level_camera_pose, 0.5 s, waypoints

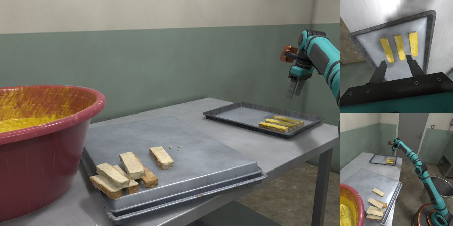R 515 289 1263, -16 97 18, -75 0 -66, 56. Camera 442, -1 27 96, 100 3 0
R629572566484597518425500434056

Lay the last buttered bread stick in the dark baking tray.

done
